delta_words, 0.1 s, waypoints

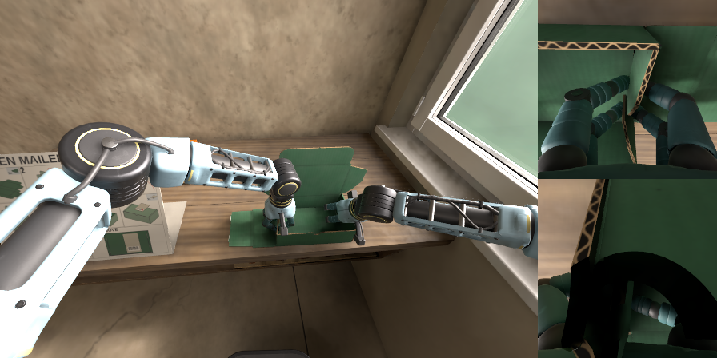R 234 538 380, -3 87 50, -100 0 -4, 9, tips 19 -14 106, 19 11 105, -19 10 104, -19 -13 105. L 30 533 344, -1 99 11, -100 0 -7, 0, tips 18 10 128, 19 -4 128, -19 -7 129, -19 7 130. Base. Head -1 45. Camera 551, 0 70 71, 100 0 0

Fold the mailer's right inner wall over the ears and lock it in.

R right 4 down 6 away 2 ccw 1 close 8t500505495i500489492m500494495r500508494 L right 2 down 12t500488496i500514492m500517491r500481490 B500500500
